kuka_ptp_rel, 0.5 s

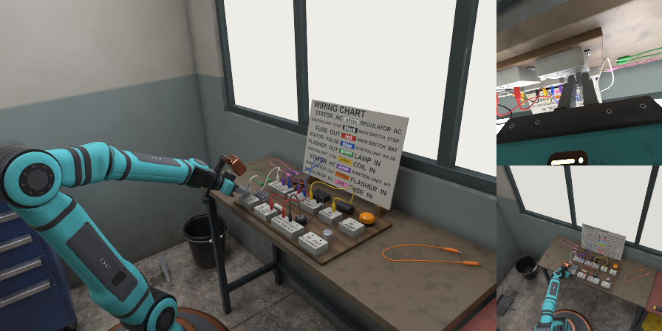R joints 8 -24 142 -67 29 84, 500 -162 56, 62 -53 -57, 65 76 0, 12. Base. Camera -547 -692 658, 83 40 -39, 40 -91 -10

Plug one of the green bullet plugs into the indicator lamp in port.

PTP_REL {A1 -1.57, A2 -2.72, A3 -1.53, A4 6.75, A5 3.03, A6 -7.02}
GRIP(20.1)
